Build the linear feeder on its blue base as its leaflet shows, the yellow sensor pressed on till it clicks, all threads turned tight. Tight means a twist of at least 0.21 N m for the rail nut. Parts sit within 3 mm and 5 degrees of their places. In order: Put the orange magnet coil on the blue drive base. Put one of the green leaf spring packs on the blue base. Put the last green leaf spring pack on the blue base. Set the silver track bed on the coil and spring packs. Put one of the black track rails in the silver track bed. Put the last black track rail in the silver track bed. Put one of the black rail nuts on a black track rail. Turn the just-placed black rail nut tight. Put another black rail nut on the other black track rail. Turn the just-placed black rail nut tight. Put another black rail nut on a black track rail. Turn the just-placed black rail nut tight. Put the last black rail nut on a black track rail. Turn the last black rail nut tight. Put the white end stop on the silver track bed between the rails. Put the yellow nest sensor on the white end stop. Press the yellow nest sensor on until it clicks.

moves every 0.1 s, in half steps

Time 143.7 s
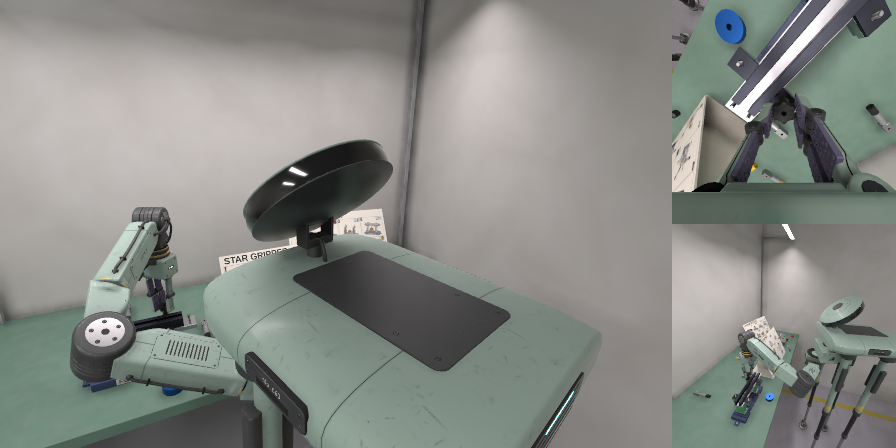C520 R385639467501600500410500543026e400608383

R499498496501620502500e501496498
R499498498501620502500e503494497
R499498498501620502500e499502498
R498498499501618502500e501498498
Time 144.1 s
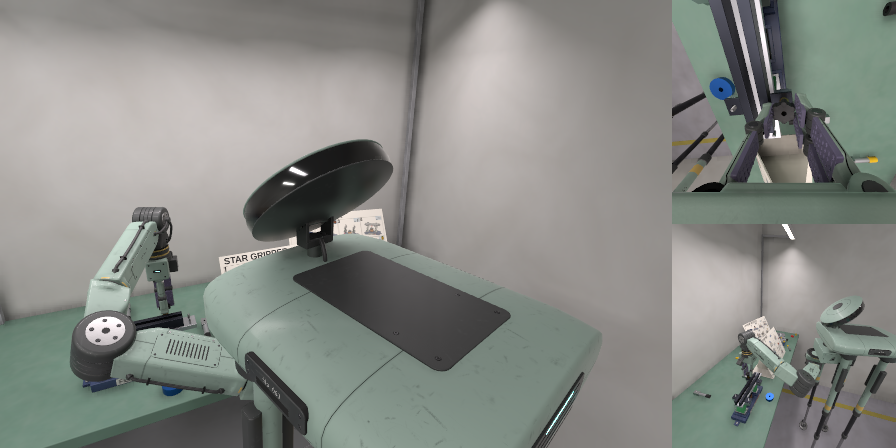C520 R386639467501600500475500597026e400608383

R498498499501618502500e499502498
R498498499502620501500e503496495
R498498499502620501500e499504498
R498498499502620501500e499504498
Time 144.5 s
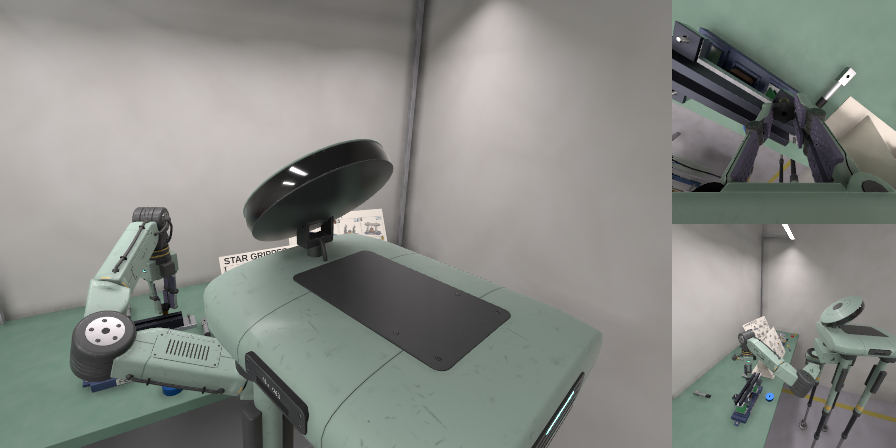C520 R385639467500600500559500581026e400608383

R498498501501612502500e499502498
R498498501500568500500
R498498501502526499500
hold
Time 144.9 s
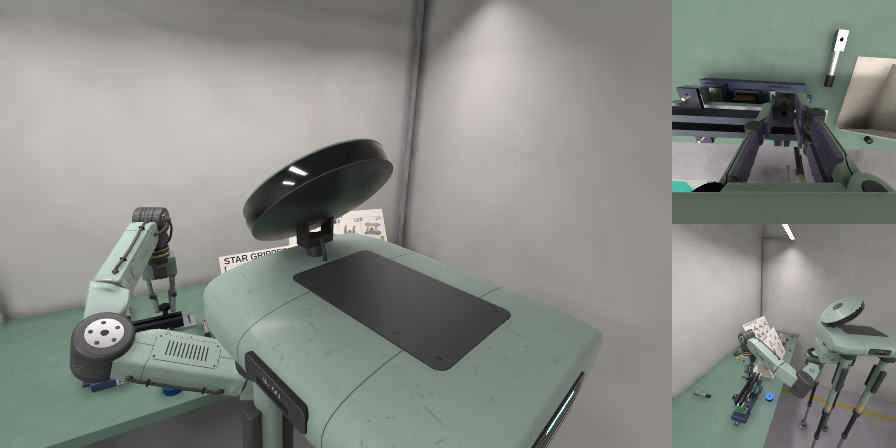C520 R385639467500600500587500550026e399609383

hold
R498498501500498500511
hold
hold
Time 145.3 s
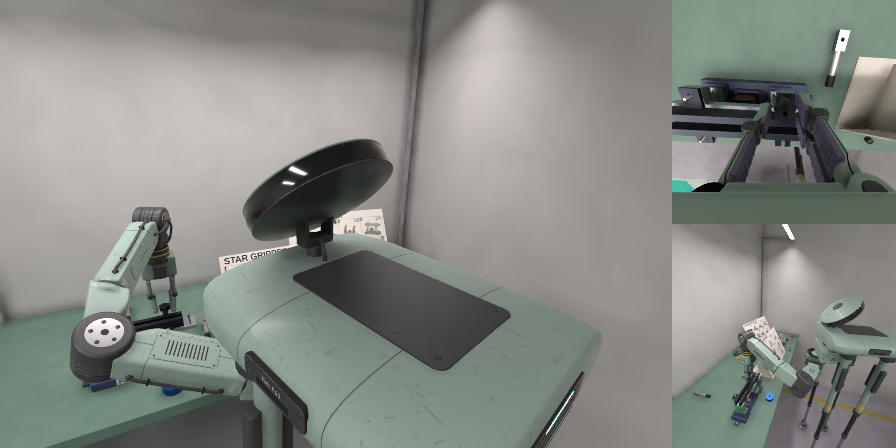C520 R385639467500600499586500550036e399609383

R502498499502500499500
R502500499502492499500
R500500500500452500500e510480493
R500500500500408500500e519462492
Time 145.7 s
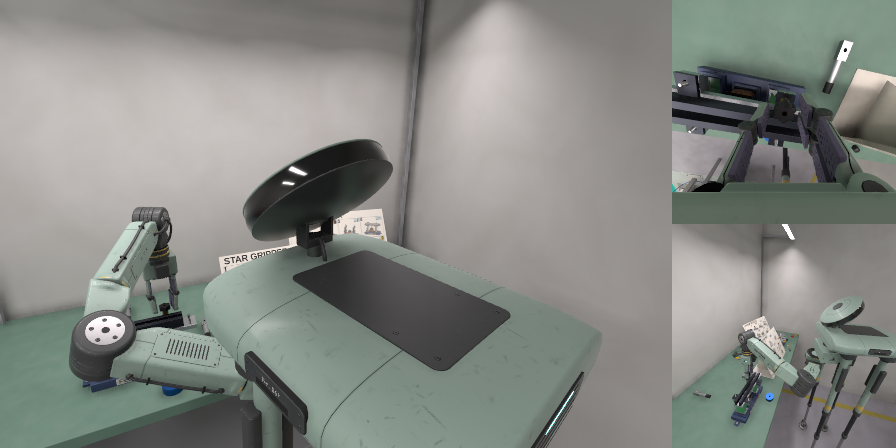C520 R385639467500600500572500569037e400607382

R500500500500386500500e522456491
R500500500500382500500
R500500500500380500500e513478494
R500500500502382499500
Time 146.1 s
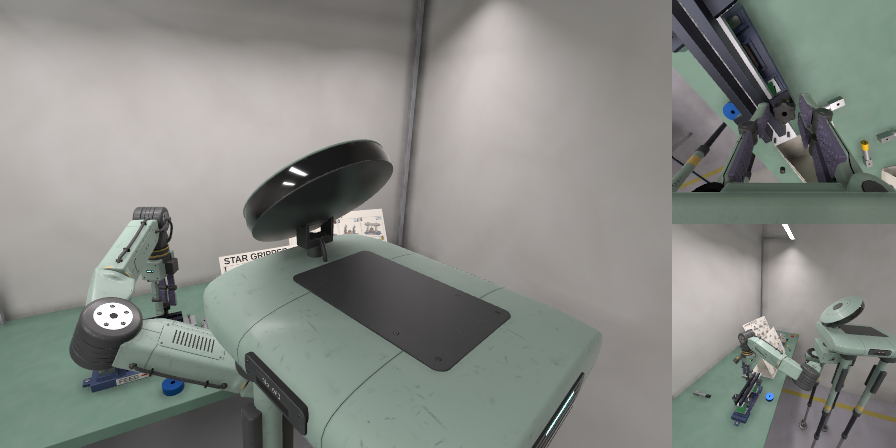C520 R385639467500600500494500600037e404600381

R500500500500384500500e501498498
R500498500500382500500e498502501
R500500500500380500500e498504501
R500500500500380500500e498504501
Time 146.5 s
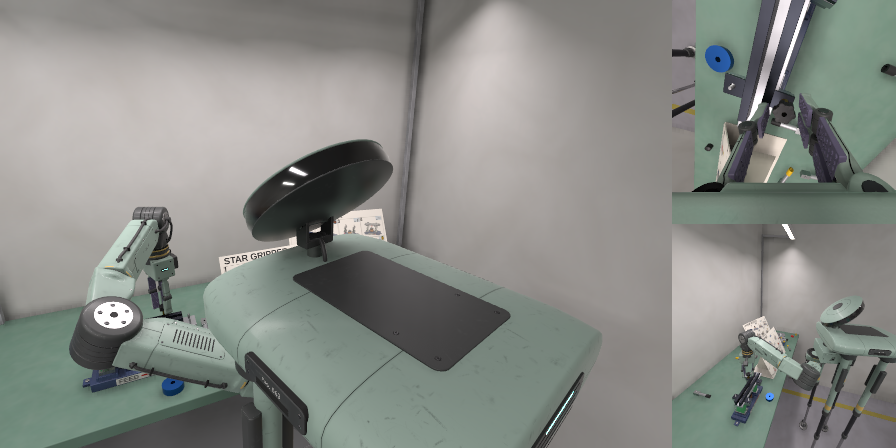C520 R385639467500600500427500568037e404599381

R500500500502380499500
R500500500502382499500e499502498
R500500500500380500500
R500500500499380498500e497504503
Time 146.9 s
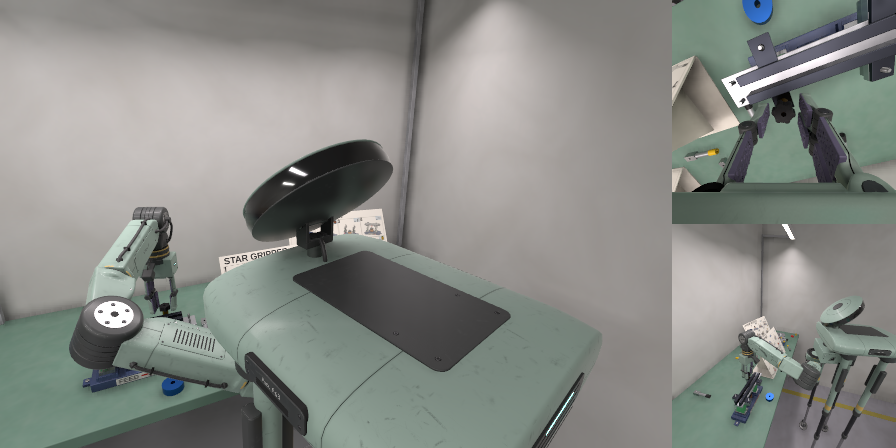C520 R385639467500600500403500477037e405599381

R500500500500382500500e496506501
R500500500500382500500e498502501
R500500500500380500500e498502501
R500500500502382499500
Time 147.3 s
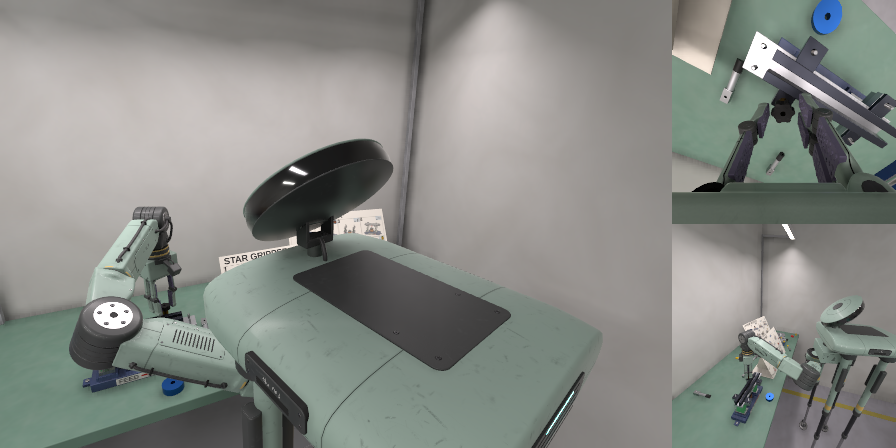C520 R385639467500600500455500410037e404599381

R500502500502382499500e499504498
R500500500500382500500e499504502
R501500502499382498500e499504502
R500500500500382500500e498502501
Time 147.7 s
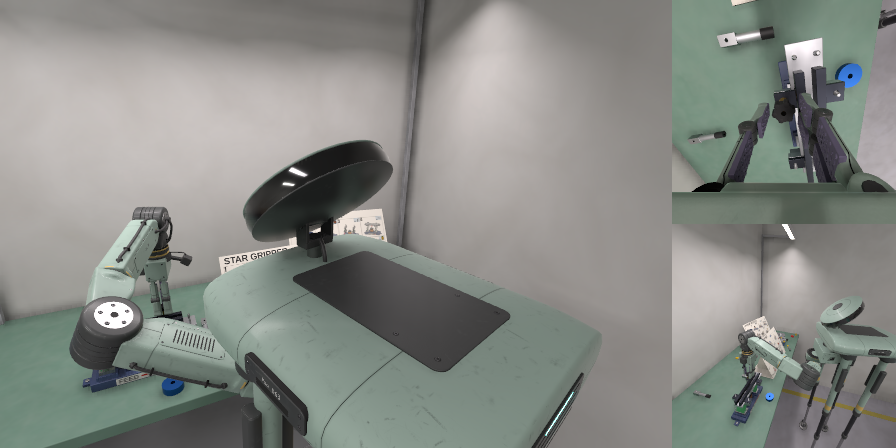C520 R385639467500600500540500408037e404599381

R500500500500380500500e501498498
R500500500500390500463
R500500500500428500500
R500498500500472500500
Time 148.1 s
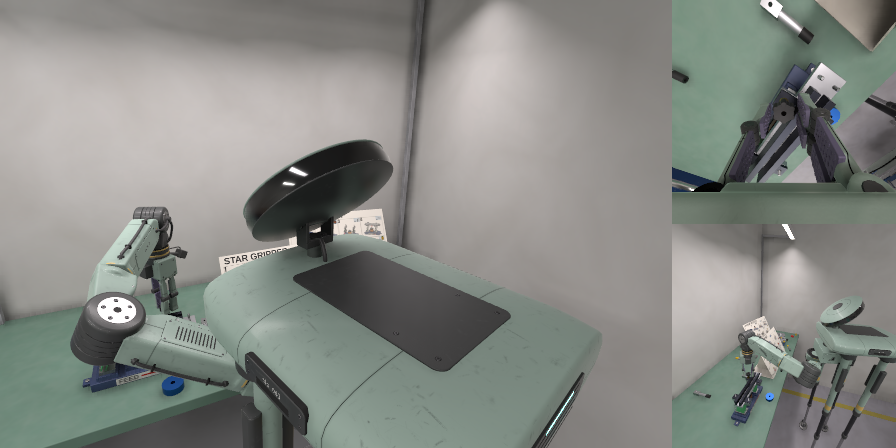C520 R385639467500600500587500450030e405597381

hold
hold
hold
hold
hold
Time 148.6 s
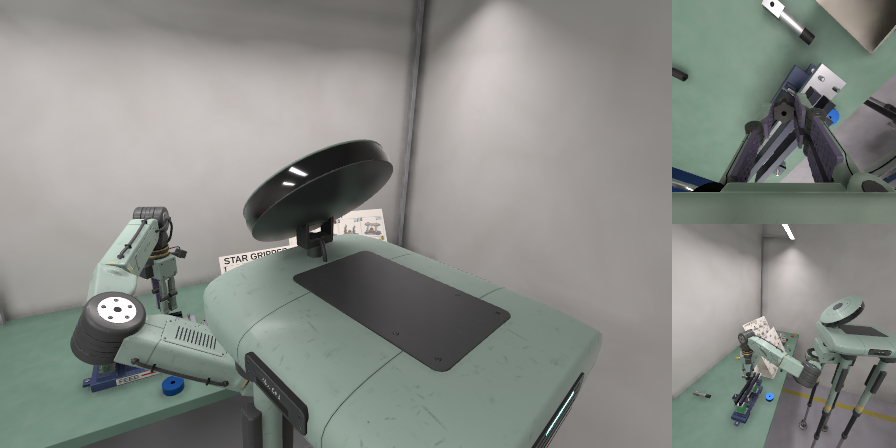C520 R385639467500600500587500450026e406597381

R500500500500550500500
R500500500500598500500e480536502
R500500500500616500500
R500500500500620500500e479542506
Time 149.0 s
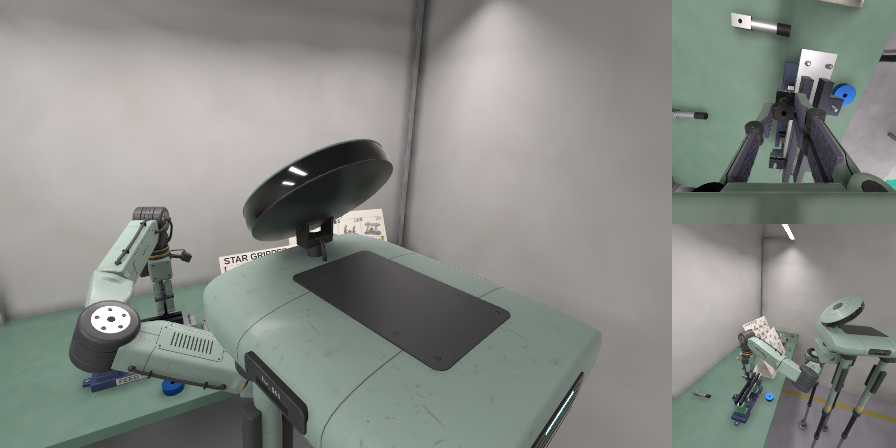C520 R385639467500600500547500412026e402603382

R500500500500618500500
R500500500500620500500e492516502
R499500498500618500500e498506501
R499500498500618500500e503496497
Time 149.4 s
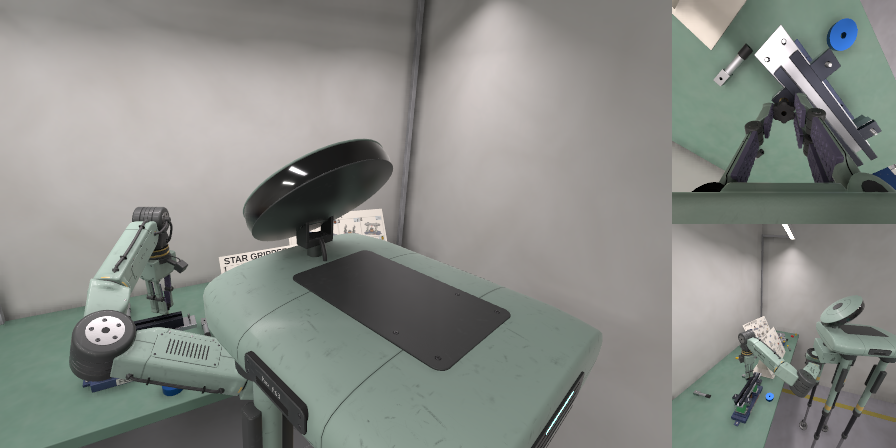C520 R385639467500600500463500407026e400608383

R499500498500620500500e498504501
R499500498500620500500e501496498
R499500498500622500500e498504501
R499500498500618500500e502498499
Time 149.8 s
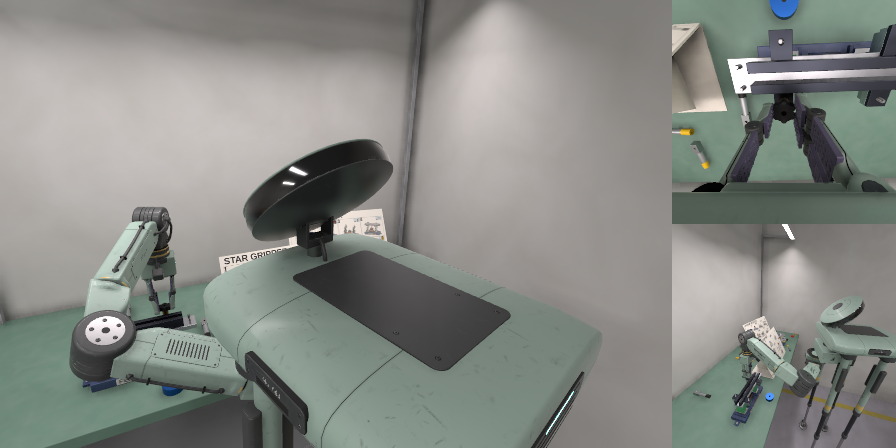C520 R385639467500600500409500458026e400608383

R499500498500620500500e498504501
R499500498500620500500e501496498
R499500498501620502500e498504501
R499500498501618502500e501498498
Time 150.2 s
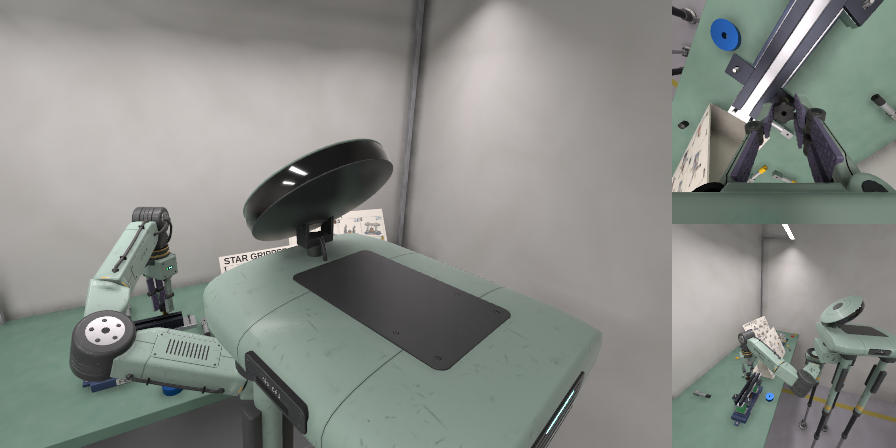C520 R385639467500600500415500553026e400608383

R499500498501620502500e498504501
R499500498501618502500e502496499
R499500498501620502500e501500498
R499498498501620502500e503494497
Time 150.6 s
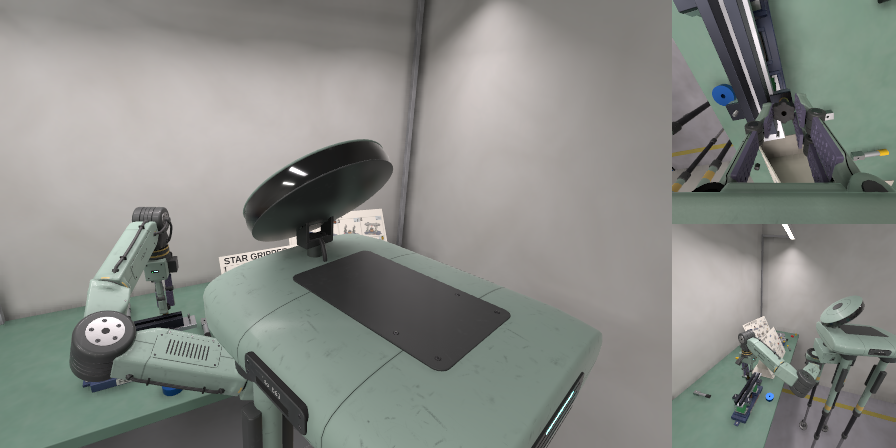C520 R385639467500600500486500599026e400608383

R498498499501620502500e500500500
R498498499501620502500e502496499
R498498499501620502500e496508501
R498498499501610502500
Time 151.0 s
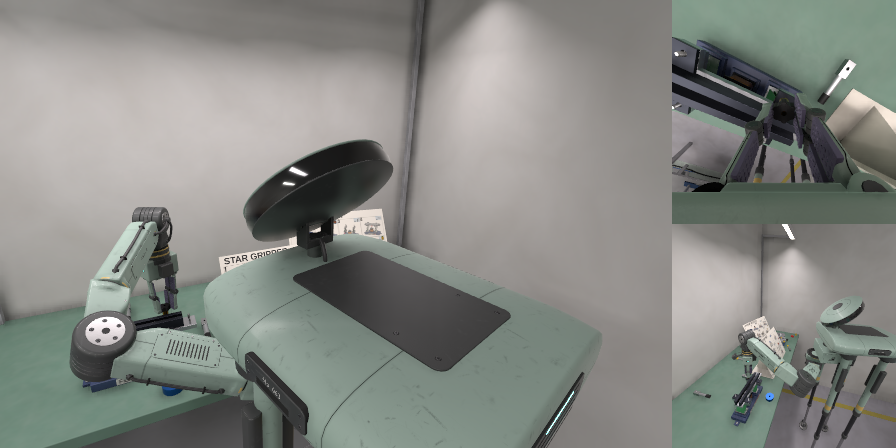C520 R385639467500600500567500574026e400608383

R500498500500568500500e492520507
R500498500500528500500
hold
hold
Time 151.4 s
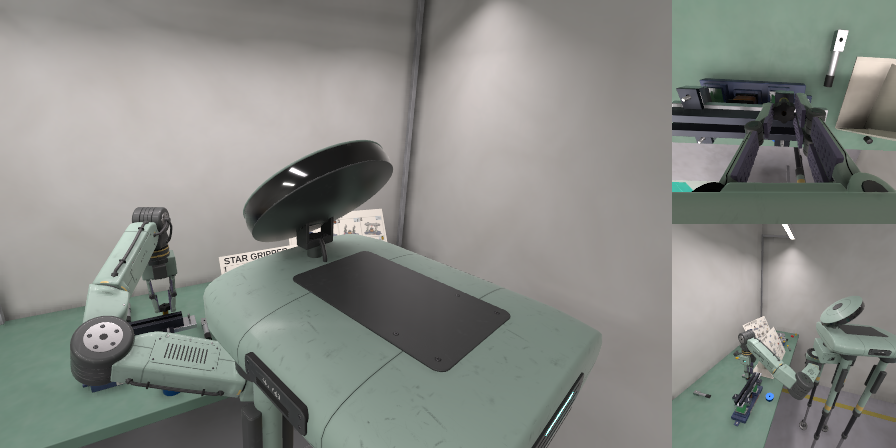C520 R385639467500600500587500550026e398611383

hold
hold
R498498501500498500511
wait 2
R500500500
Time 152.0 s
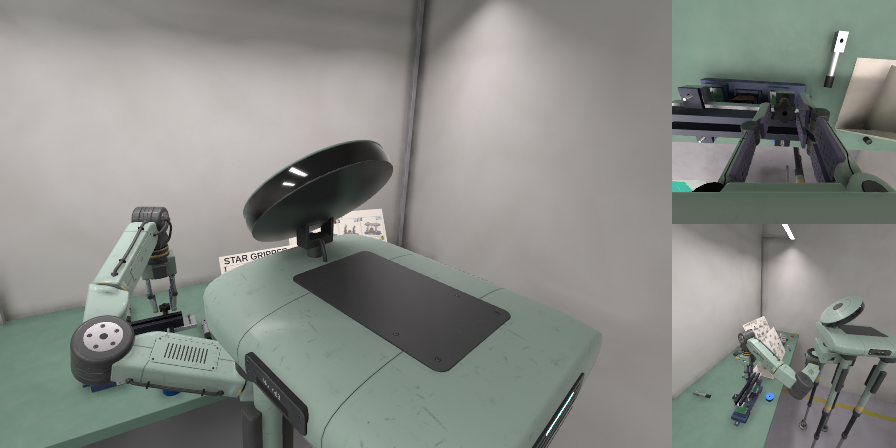C520 R385639467500600500586500551036e398611384

hold
hold
R500500500500474500500
R500500500500428500500e510476493
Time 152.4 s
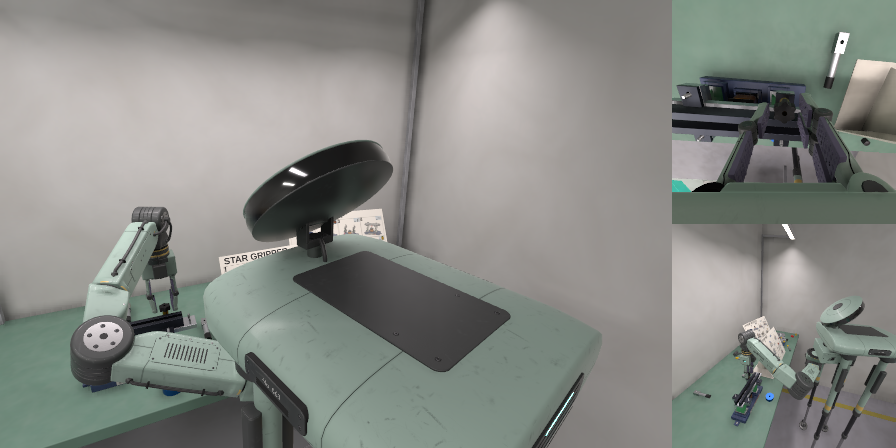C520 R385639467500600500585500552037e399611384

R500500500500396500500e517462489
R502500499500384500500
R500500500500382500500e522460489
R500500500500380500500e524454491
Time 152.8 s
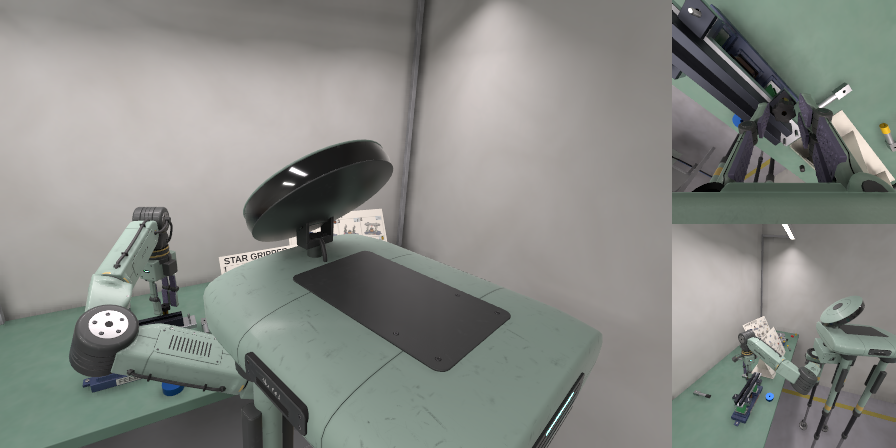C520 R385639467500600500517500599037e402603382

R499498498500380500500e513476494
R499500498502382499500
R500502500502382499500e499502498
R500500500500380500500e498502501
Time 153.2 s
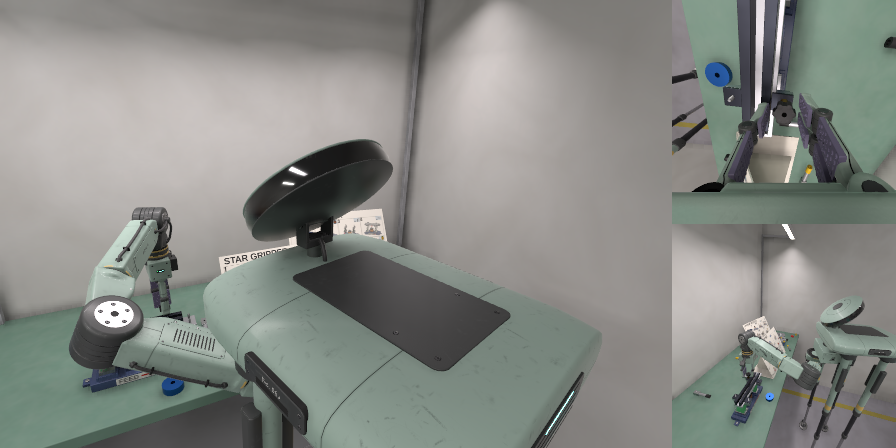C520 R385639467500600500435500576037e404599380

R501498502500380500500e499502502
R500500500500380500500e499502502
R500500500500382500500
R500500500500382500500e498502501
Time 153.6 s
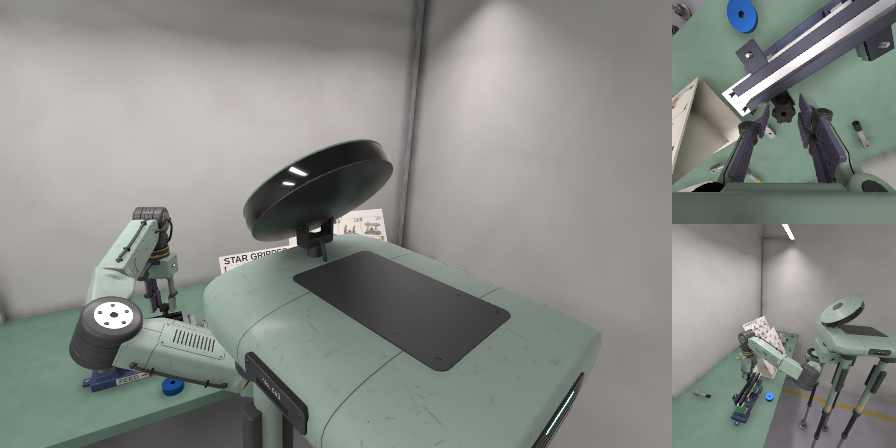C520 R385639467500600500400500510037e405598381

R500500500502380499500
R500500500502380499500e498504501
R500500500499380498500e498506501
R500500500499380498500e499502502
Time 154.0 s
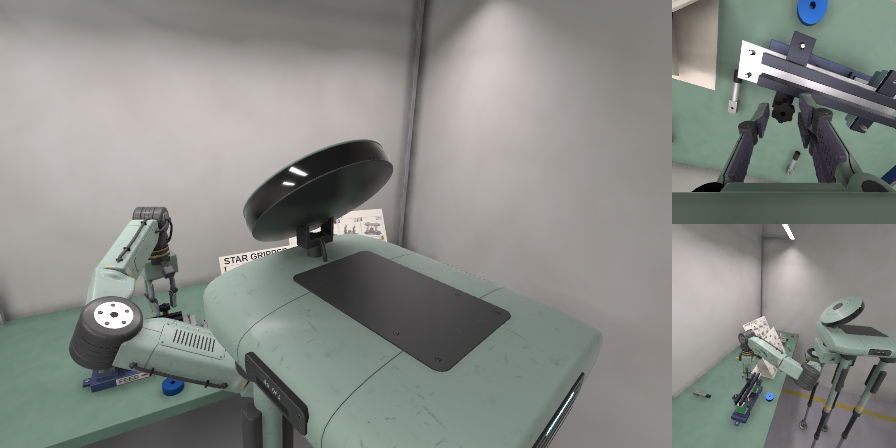C520 R385639467500600500437500422037e404599381

R500500500500382500500e498502501
R500500500500384500500
R500500500500380500500e500502500
R500500500500378500500e498504501
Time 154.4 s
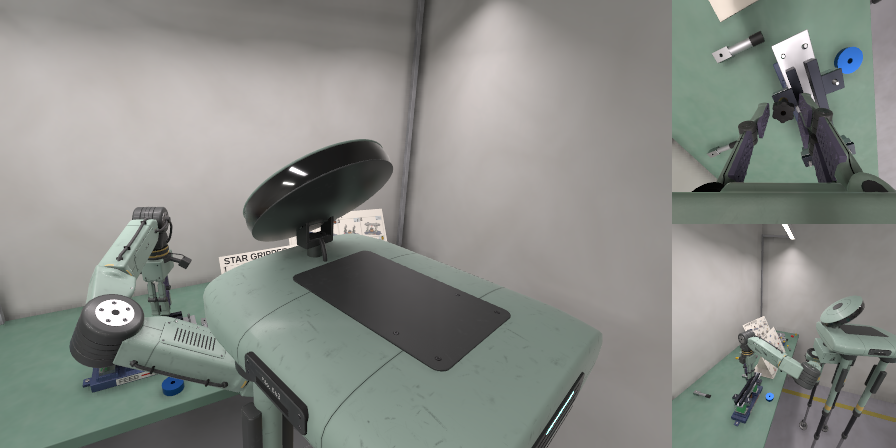C520 R385639467500600500508500400037e405599381

R500500500502382499500e498504499
R500500500500382500500e498502501
R500500500500408500463e496506501
R501500502500452500500
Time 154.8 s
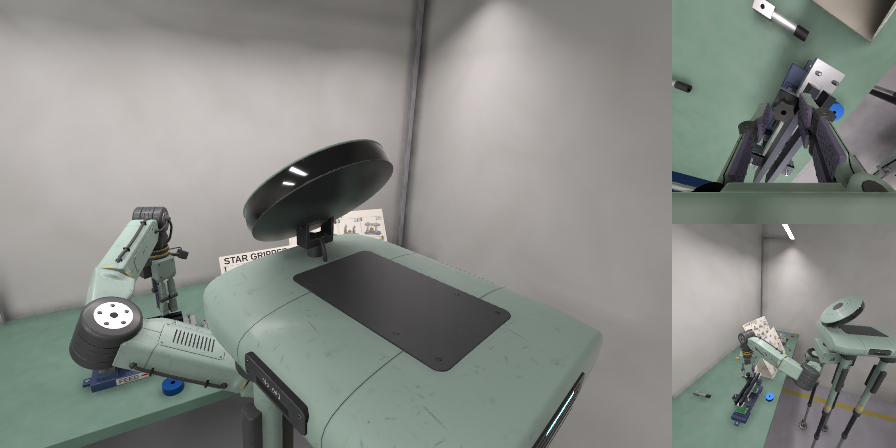C520 R385639467500600500584500446037e404600381

R500500500
hold
hold
hold
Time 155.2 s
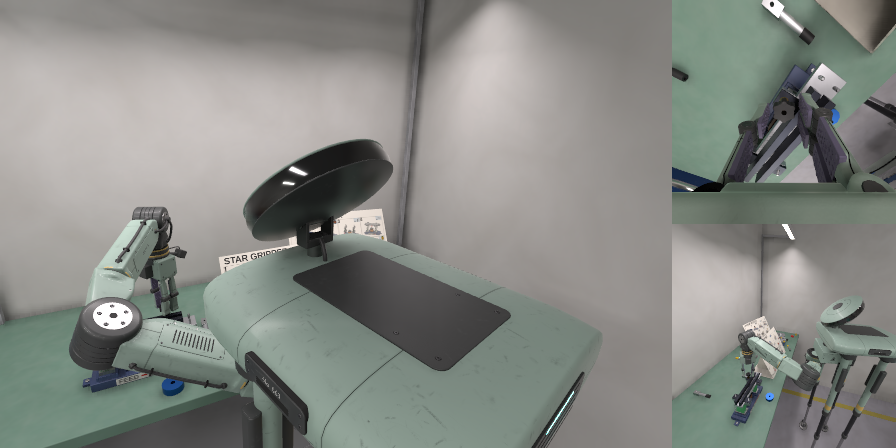C520 R385639467500600500587500450037e404600381

hold
hold
hold
hold
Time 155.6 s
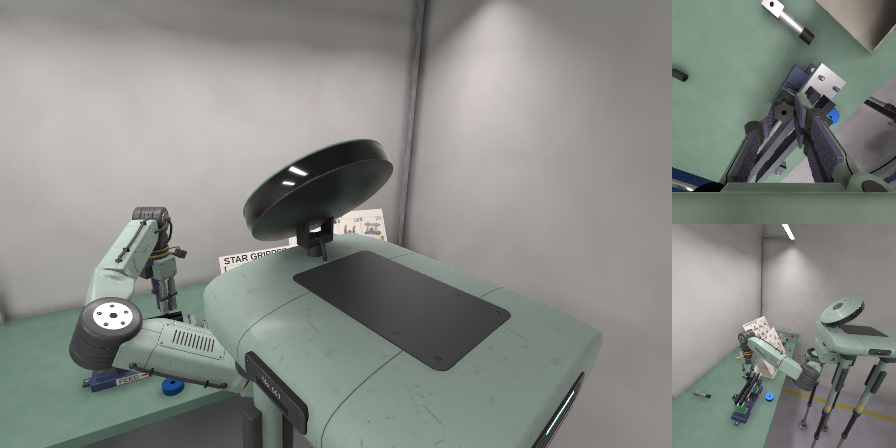C520 R385639467500600500587500450026e404600381

hold
hold
R500500500500546500500
R500500500500592500500
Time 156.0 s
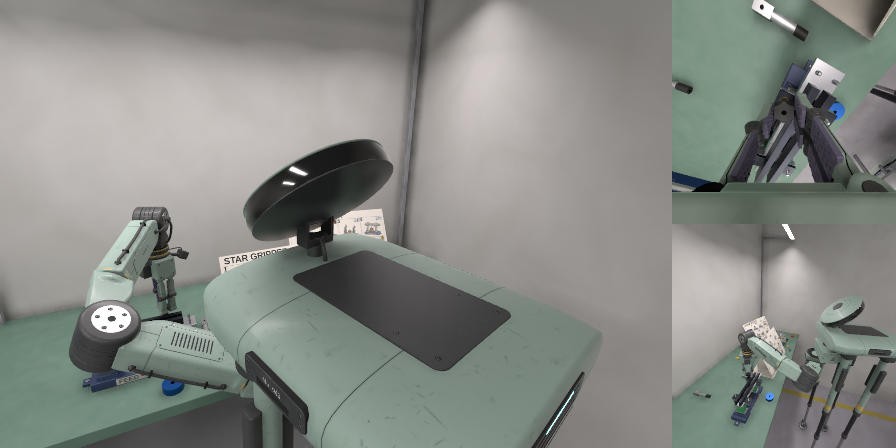C520 R385639467500600500580500439026e403601381

R500500500500612500500e481540506
R500500500500614500500
R500500500500612500500e494512502
R502500499500614500500e498504501
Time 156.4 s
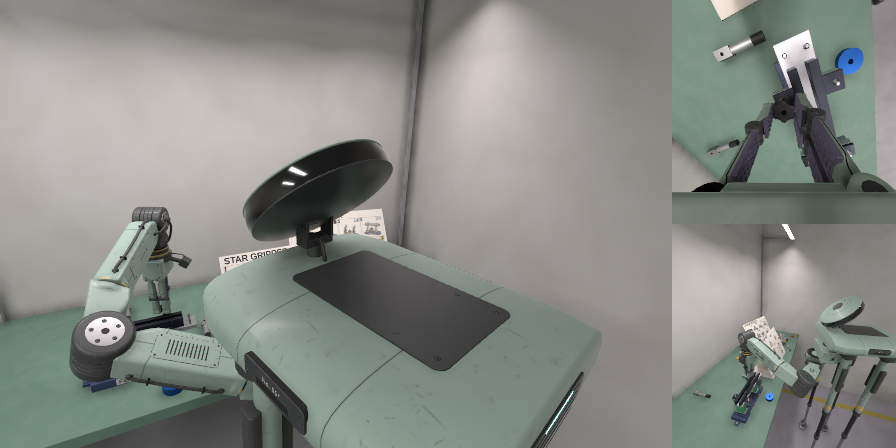C520 R385639467500600500499500400026e400608383

R502500499500612500500e503494497
R501500498500614500500e500502500
R501500498500616500500e503496497
R499500498500614500500e498504501
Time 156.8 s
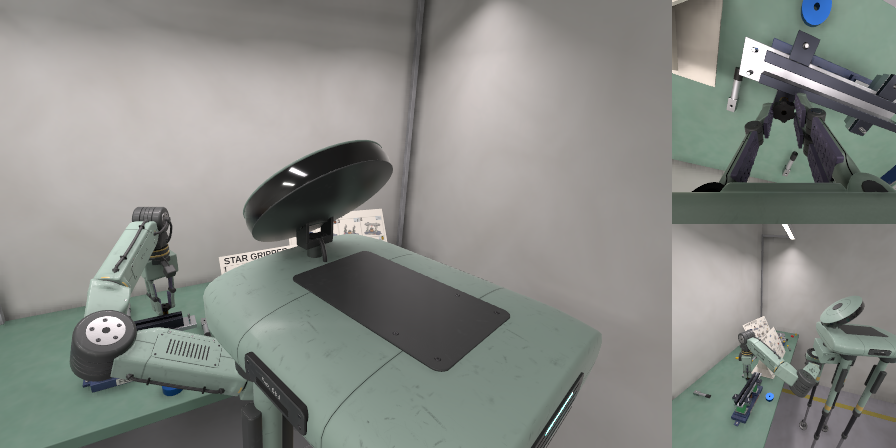C520 R385639467500600500425500434026e400607383

R501500498500614500500e501496498
R501500498500614500500e499502498
R499500498500614500500e499502498
R499500498500614500500e498504501
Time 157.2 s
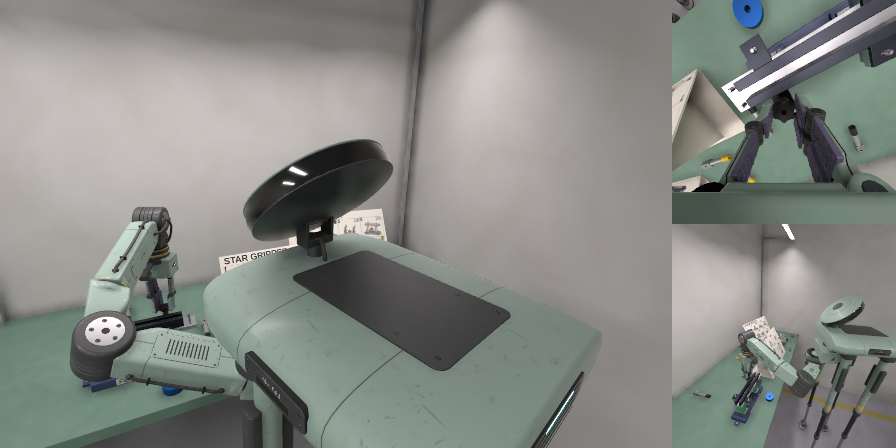C520 R385639467500600500401500512026e400608383

R499500496501612502500e501498498
R499500496501614502500e501500498
R499500496501612502500e501498498
R499500498501612502500e499502498
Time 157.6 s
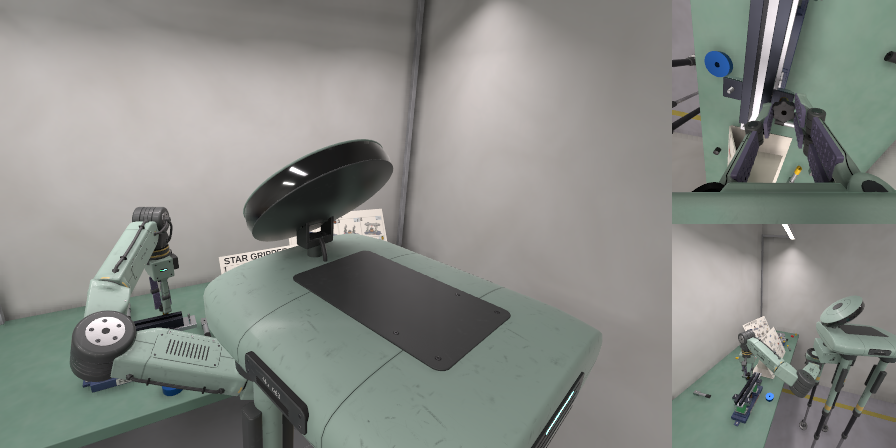C520 R386639467500600500442500581026e400608383

R498500499501614502500e501498498
R498500499501612502500e501500498
R498498499501596502500e499504498
R498498499501578502500e505492494
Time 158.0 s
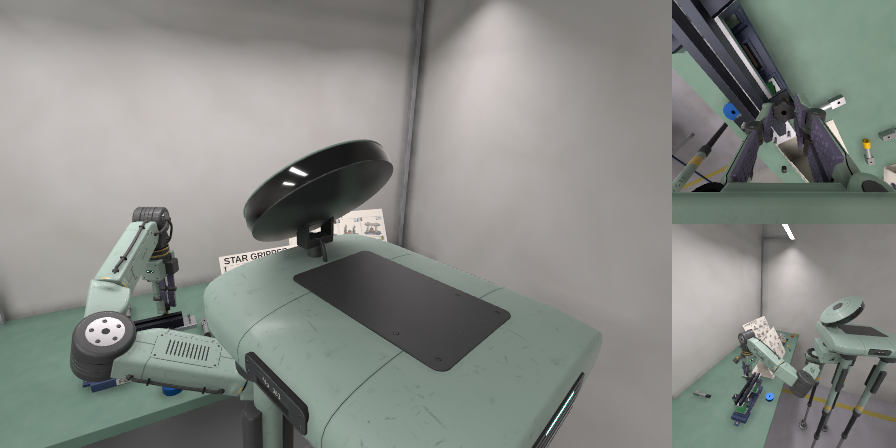C520 R386639467500600500513500599026e400608383

R498498499501572502500e503496495
R498498499501570502500e498508499
R498498499500570500500e500502500
R498498499500566500500e505490496
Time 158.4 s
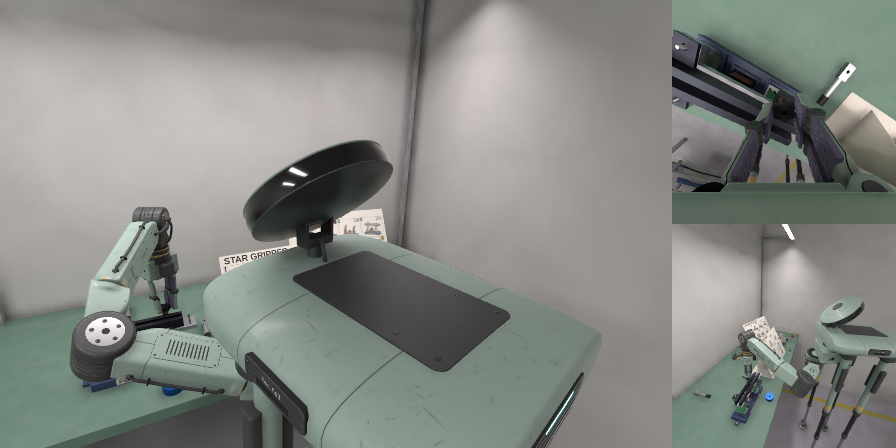C520 R386639467500600500559500581026e400608383

R498498499501542502500
R498498501501518502500
hold
hold
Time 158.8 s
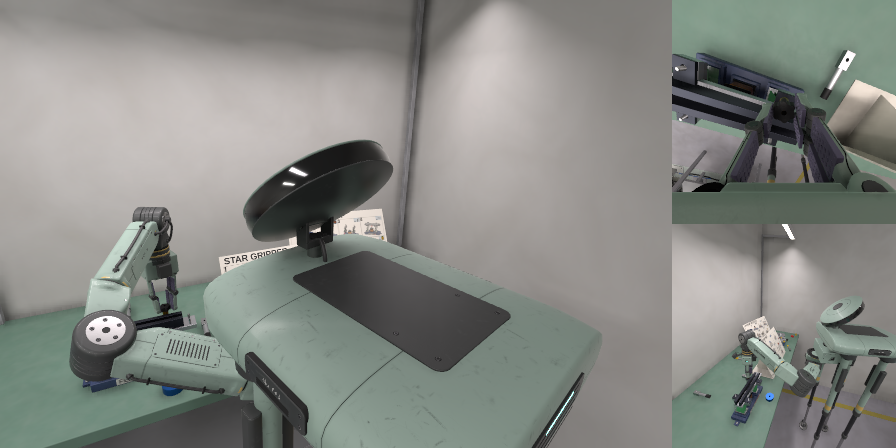C520 R385639467500600500569500573026e400607382

R498498499500502500511
hold
hold
hold
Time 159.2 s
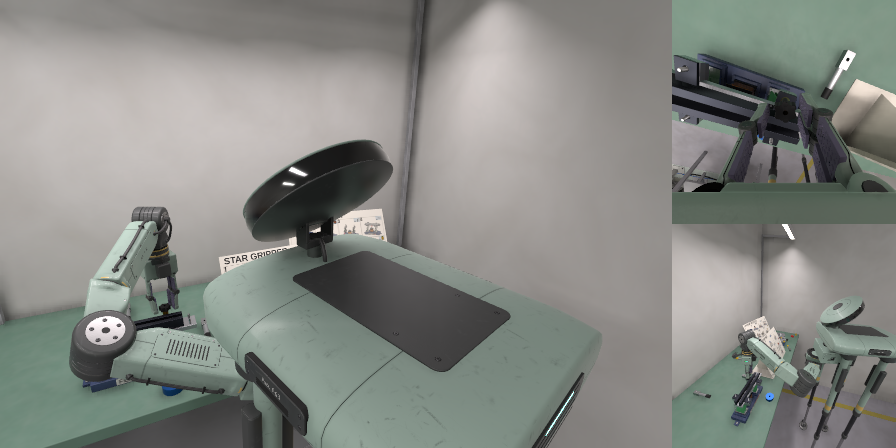C520 R385639467500600500569500572038e400607382

hold
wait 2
R502494501
R506486500501500502515
R522474498503500503500
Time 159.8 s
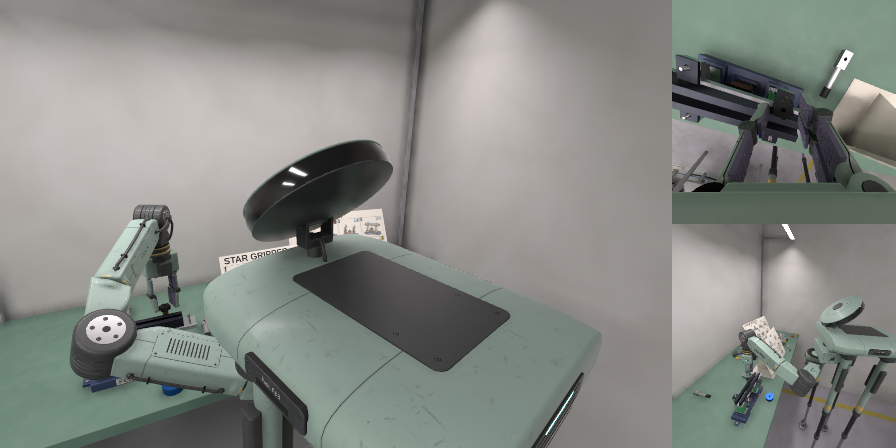C520 R386637467499600500569500572039e400607383

R543464496506498507500e516476483
R570458496510498512500e523468472
R593458497513498517500e527466465
R604464500517496516500e526472467
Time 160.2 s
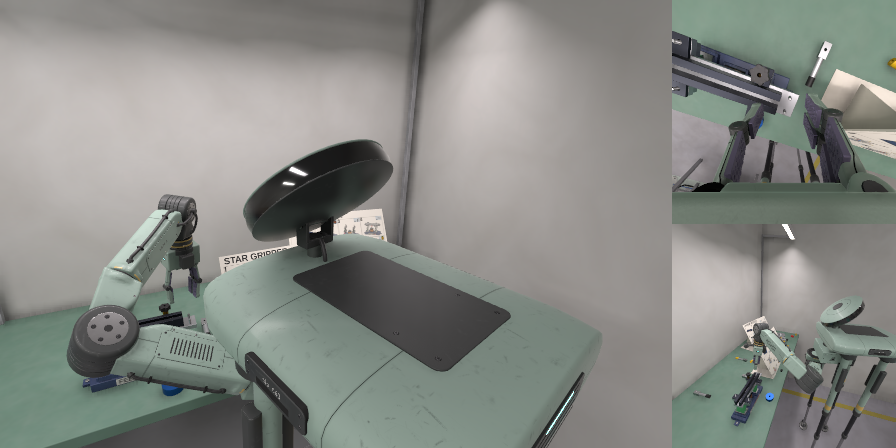C520 R402628466489599509568501573053e405601377

R609468503517496514500e524472476
R614474506512496505500e520468496
R615478510505496494500e504478526
R615484514498496486500e491484553
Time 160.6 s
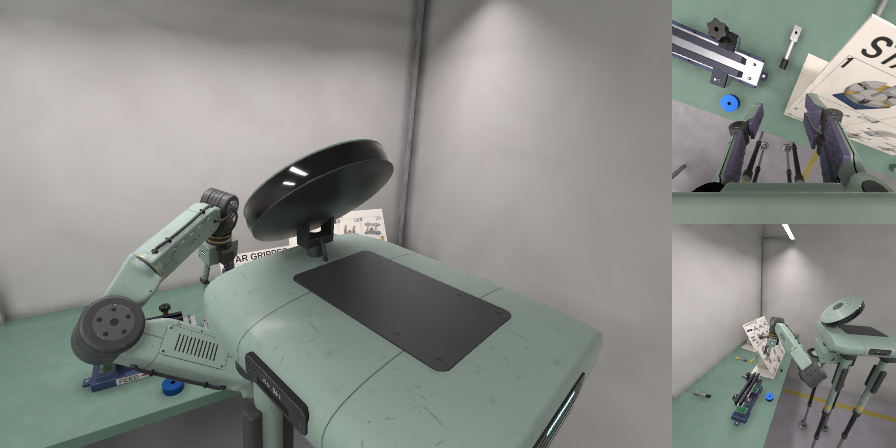C520 R426623467486598515566498575053e408595376

R616488518493496483500e493478567
R615490522491496484500e486484588
R616492526492496486500e481496606
R615496530495496489500e486498615
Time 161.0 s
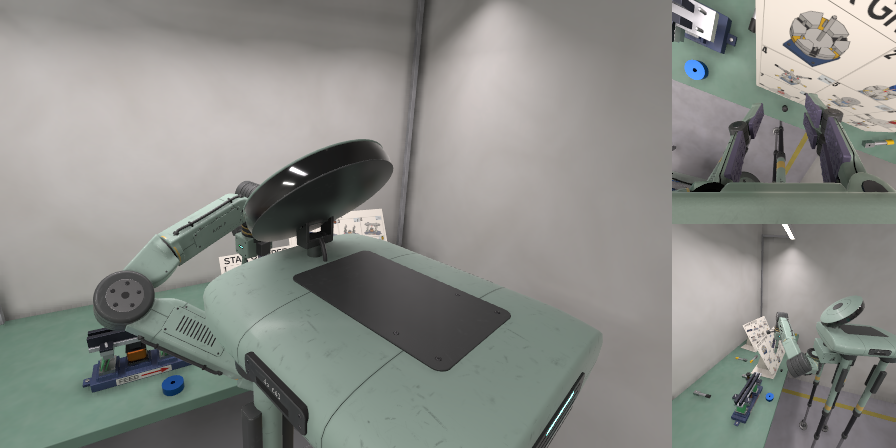C520 R448621471494599510563496577053e406591394

R612498534498494492500e493502619
R616500539502494493500e499508632
R613502544506494492500e510506624
R610506547512496492500e518508618
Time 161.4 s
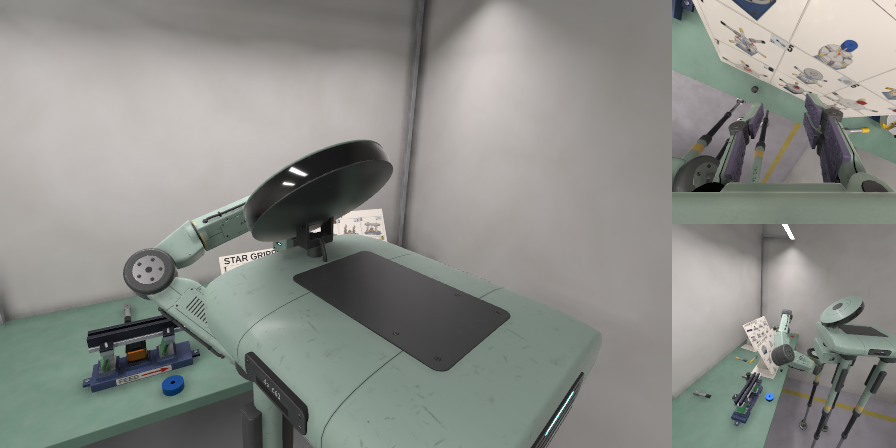C520 R472621479498599510560493580053e406591419

R608506547516496491500e525516618
R607510552518496490500e532518614
R606512556519494488500e539516603
R605512559521494486500e545522601
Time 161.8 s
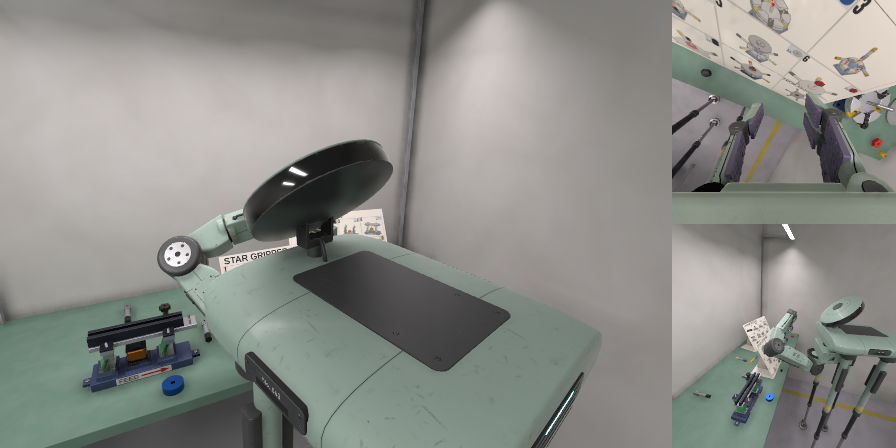C520 R497623491504597524555478580053e414594443

R604514561519496486500e550530604
R600516562515496487500e556528596
R602520564511496486500e563532592
R598522563509496487500e566530581
